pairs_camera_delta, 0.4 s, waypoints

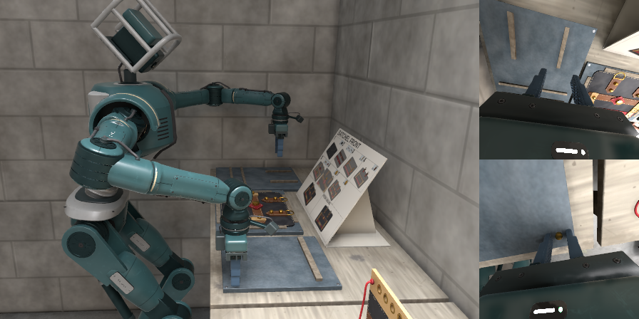R -11 277 960, -1 96 27, 7 27 -96, 28. L 158 -30 1640, -2 96 26, 6 26 -96, 48. Base. Camera 539, 2 -96 -27

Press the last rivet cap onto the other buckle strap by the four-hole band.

R: grip=-21 | L: rotation rx=+0.0 ry=-0.1 rz=+0.1 | base forward=+0 left=+0 turn_left=+0.0
